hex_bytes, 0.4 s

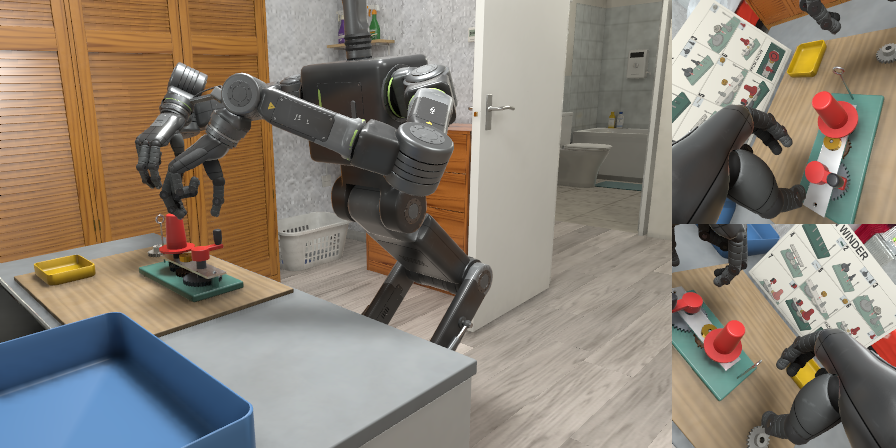R -358 172 1127, 0 100 0, -46 0 -89, 50, tips 15 14 124, 24 79 125, 6 79 125, -10 40 67, -21 39 60. L -253 201 953, 0 100 0, 100 0 0, 44, tips 15 -17 124, 24 -76 125, 6 -76 125, -10 -40 66, -21 -39 60. Base. Camera 361, -1 24 97, 100 3 0

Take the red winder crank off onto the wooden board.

8008008008008008007A18008008008008008008008008008008008008008008008147F8B127FB7FF9418A8800800800800800800800800800800800800800800800800800800
